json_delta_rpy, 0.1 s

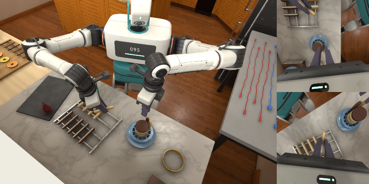R 419 -92 976, -16 20 -97, 88 47 -5, 14. L 437 99 1038, 0 -5 -100, -94 34 -2, 17. Base. Camera 812 98 1618, -63 -6 -77, -15 99 5

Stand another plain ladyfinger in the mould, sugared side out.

{"right": {"position": {"x": 0.0, "y": 1.0, "z": 3.5}, "rotation": {"roll": 0.2, "pitch": 2.5, "yaw": -10.5}, "grip": 0.08}, "left": {"position": {"x": -1.3, "y": -6.7, "z": 4.7}, "rotation": {"roll": -1.2, "pitch": 0.7, "yaw": 5.9}}}
